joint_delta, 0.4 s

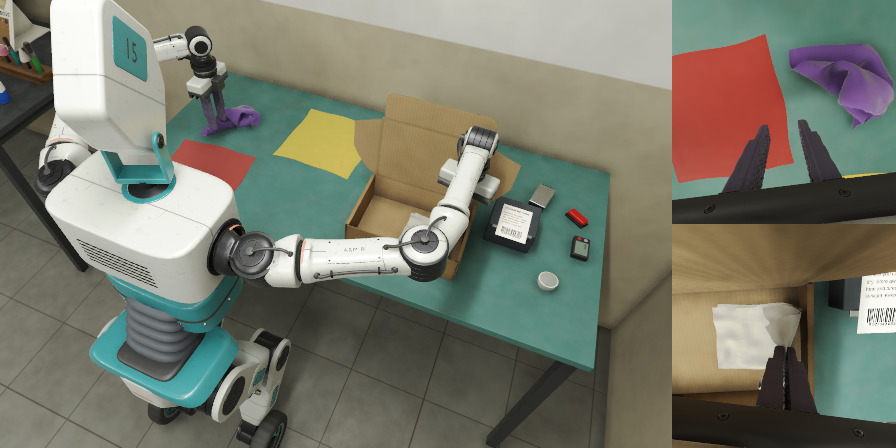R joints 110 71 -104 70 -86 98 -170, 462 -555 102, 0 0 -100, -19 -98 0, 3. L joints 107 34 -100 78 104 -92 -46, 541 209 113, 0 0 -100, 100 1 0, 39. Torso joints 258. Base. Camera -360 -579 1018, 58 25 -77, 40 -91 1

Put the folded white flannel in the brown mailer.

R483509502564502480524503 B500500500
